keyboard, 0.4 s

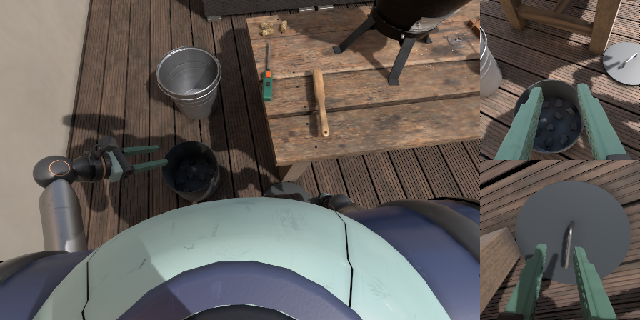R 274 882 150, -10 98 17, -32 13 -94, 31. L -227 573 236, 59 68 44, 59 0 -80, 40. Camera 1037, 0 93 36, 100 0 0

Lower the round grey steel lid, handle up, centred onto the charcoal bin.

R> f23 L> f23
